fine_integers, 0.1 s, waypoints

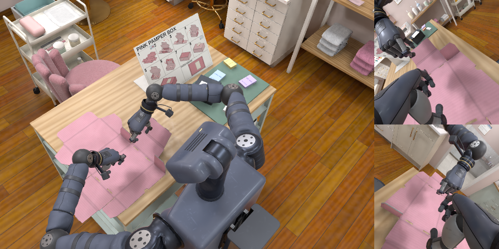R 511 -126 982, 0 0 -100, -1 100 0, 26, tips 17 19 106, 16 75 108, 6 43 74, -10 40 67, -21 39 60. L 501 41 928, 0 0 -100, -1 100 0, 26, tips 16 -18 107, 17 -75 107, 6 -44 74, -10 -41 66, -22 -39 60. Base. Camera -181 371 2233, 39 -44 -81, -72 -69 3
51064,-12575,98173,-141,31367,-2,2551,1667,1876,10636,1624,7510,10760,632,4345,7411,-1015,3980,6657,-2149,3928,5996,50106,4121,92839,-218,31378,20,2607,1632,-1827,10662,1664,-7502,10733,649,-4367,7398,-976,-4075,6614,-2176,-3876,5963,0,0,0

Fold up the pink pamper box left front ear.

50540,-4782,94173,-203,31408,39,2503,1659,1859,10641,1644,7604,10729,613,4321,7384,-1020,4001,6714,-2087,3853,5947,47444,11257,96839,-189,31446,4,2570,1629,-1813,10669,1665,-7517,10738,650,-4368,7410,-978,-4079,6631,-2136,-3875,5878,26,0,-6
